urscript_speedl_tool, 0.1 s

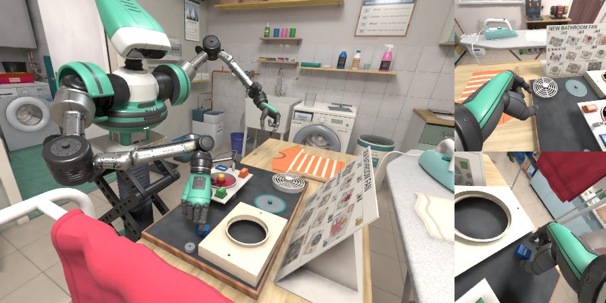R -49 431 517, 0 100 0, -3 0 -100, 31, tips 15 15 124, 15 79 126, 6 44 74, -10 40 66, -21 39 59. L 202 282 978, -18 81 -55, -95 0 32, 18, tips 15 -24 125, 15 -70 126, 7 -43 74, -10 -40 66, -21 -39 60. Base. Camera 498, 2 38 93, 100 -5 0

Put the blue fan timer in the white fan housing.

speedl(in_tool([-0.007, -0.005, 0.050, 0.00, 0.00, 0.04]), a=5) # right
rq_move(202) # right
set_thumb([0.000, 0.051, 0.000]) # right
set_index([0.000, -0.052, 0.004]) # right
set_middle([0.000, 0.000, 0.000]) # right
set_ring([0.000, 0.000, 0.000]) # right
set_little([0.000, 0.000, 0.000]) # right
speedl(in_tool([0.000, 0.000, 0.000, 0.00, 0.00, 0.00]), a=5) # left
rq_move(208) # left
set_thumb([0.000, 0.000, 0.000]) # left
set_index([0.000, 0.000, 0.000]) # left
set_middle([0.000, 0.000, 0.000]) # left
set_ring([0.000, 0.000, 0.000]) # left
set_little([0.000, 0.000, 0.000]) # left
set_base([0.000, 0.000, 0.00])
